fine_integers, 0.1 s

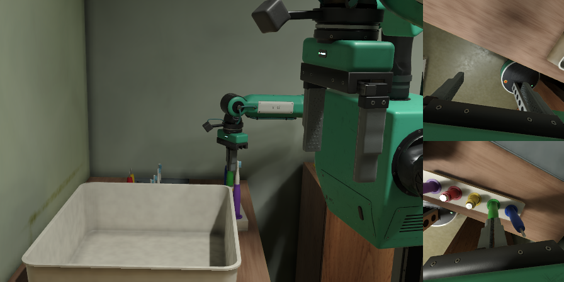R 238 -574 143, 0 -1 -100, 35 -94 1, 4. L 430 491 472, 0 0 -100, 0 -100 0, 110. Base. Camera 685 968 606, -23 -95 -23, -97 23 2
23788,-57394,14285,30788,5619,21,423,42964,49078,47210,31387,16,-14,11000,0,0,0

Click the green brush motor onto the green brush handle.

23840,-57525,14550,30880,5617,-84,32,43197,48767,47412,31413,13,-41,11000,-3,-3,3
